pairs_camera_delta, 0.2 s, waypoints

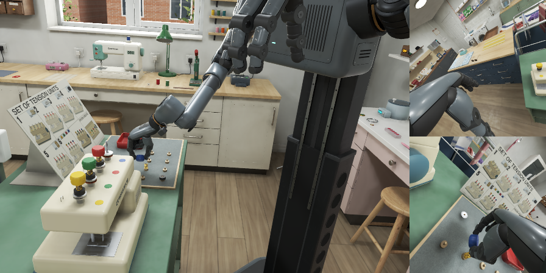R -232 68 1118, -7 86 50, -99 -13 9, 12, tips 16 26 124, 25 65 125, 6 45 64, -14 42 56. L 79 -101 385, -6 92 40, 78 -20 59, 96, tips 17 13 122, 29 -106 123, 6 -107 125, -18 -107 121. Camera 597, 6 -92 -40

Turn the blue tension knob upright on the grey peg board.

R: position x=-5 y=-6 z=+14 rotation rx=-7.5 ry=+4.2 rz=+1.7 grip=-12 thumb thumb_x=+2 thumb_y=+11 thumb_z=-2 index index_x=-1 index_y=-9 index_z=-3 middle middle_x=+0 middle_y=+0 middle_z=+0 ring ring_x=+0 ring_y=+0 ring_z=+0 | L: position x=-1 y=+0 z=+0 rotation rx=+0.0 ry=+0.2 rz=+0.1
